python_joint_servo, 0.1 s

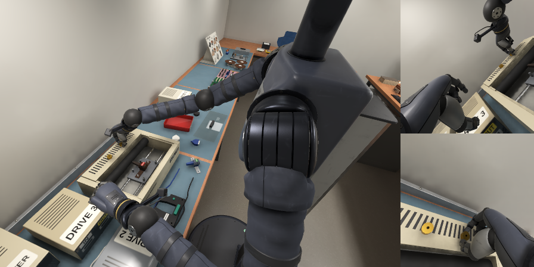R joints 49 1 -61 55 8 -69 69, 658 -21 117, 0 0 -100, 96 -28 0, 6, tips 16 32 122, 16 64 124, 6 43 71, -10 40 62, -21 40 56. L joints -19 31 -4 116 16 -21 6, 487 262 180, 57 -6 -82, -78 26 -56, 40, tips 15 -9 124, 15 -84 126, 6 -44 74, -10 -40 66, -22 -39 60. Torso joints 864. Base. Camera 130 491 764, 21 -74 -63, -93 -35 10
right.servo_j([0.854, 0.019, -1.060, 0.954, 0.133, -1.198, 1.201])
right.gripper.move(0.006)
right.move_thumb(0.016, 0.032, 0.122)
right.move_index(0.016, 0.064, 0.124)
right.move_middle(0.006, 0.043, 0.071)
right.move_ring(-0.010, 0.040, 0.062)
right.move_little(-0.021, 0.040, 0.056)
left.servo_j([-0.328, 0.547, -0.076, 2.026, 0.288, -0.362, 0.100])
left.gripper.move(0.040)
left.move_thumb(0.015, -0.009, 0.124)
left.move_index(0.015, -0.084, 0.126)
left.move_middle(0.006, -0.044, 0.074)
left.move_ring(-0.010, -0.040, 0.066)
left.move_little(-0.022, -0.039, 0.060)
torso.move(0.864)
base.move(0.000, 0.000, 0.000)

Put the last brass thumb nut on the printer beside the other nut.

right.servo_j([0.856, 0.019, -1.059, 0.955, 0.134, -1.200, 1.200])
right.gripper.move(0.023)
right.move_thumb(0.015, 0.018, 0.124)
right.move_index(0.014, 0.075, 0.126)
right.move_middle(0.006, 0.043, 0.073)
right.move_ring(-0.010, 0.040, 0.065)
right.move_little(-0.021, 0.039, 0.059)
left.servo_j([-0.326, 0.547, -0.077, 2.025, 0.288, -0.363, 0.100])
left.gripper.move(0.039)
left.move_index(0.015, -0.085, 0.126)
left.move_little(-0.021, -0.039, 0.060)
